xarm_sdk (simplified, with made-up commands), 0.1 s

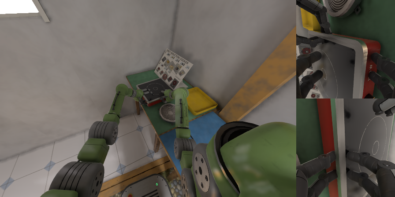R 641 -350 70, 70 9 -71, 70 9 71, 13, tips 18 -20 146, 18 10 143, -18 10 143, -18 -20 146. L 661 -226 75, 10 -78 -62, -8 62 -78, 82, tips 18 50 147, 18 -49 147, -18 -49 146, -18 50 146. Base. Head -20 46. Camera 110 -29 669, 66 -23 -72, -33 -94 0
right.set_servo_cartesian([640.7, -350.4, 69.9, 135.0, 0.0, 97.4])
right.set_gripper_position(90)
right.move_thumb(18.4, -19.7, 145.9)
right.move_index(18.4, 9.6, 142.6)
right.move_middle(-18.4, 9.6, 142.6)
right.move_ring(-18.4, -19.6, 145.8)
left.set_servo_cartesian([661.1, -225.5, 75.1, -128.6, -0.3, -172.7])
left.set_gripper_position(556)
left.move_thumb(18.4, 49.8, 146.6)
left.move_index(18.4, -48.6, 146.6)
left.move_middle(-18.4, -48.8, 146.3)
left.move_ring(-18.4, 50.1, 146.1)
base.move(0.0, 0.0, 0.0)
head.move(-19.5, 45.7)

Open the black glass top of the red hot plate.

right.set_servo_cartesian([642.5, -349.5, 74.1, 135.3, -0.2, 97.5])
right.set_gripper_position(1)
right.move_thumb(18.4, -3.8, 139.3)
right.move_index(18.4, -5.2, 135.5)
right.move_middle(-18.4, -5.1, 135.5)
right.move_ring(-18.4, 4.1, 135.4)
left.set_servo_cartesian([661.2, -228.4, 73.4, -128.2, -0.3, -172.7])
left.set_gripper_position(551)
left.move_thumb(18.4, 49.4, 146.7)
left.move_index(18.4, -48.9, 146.6)
left.move_middle(-18.4, -49.1, 146.2)
left.move_ring(-18.4, 49.0, 146.4)
head.move(-19.4, 45.8)
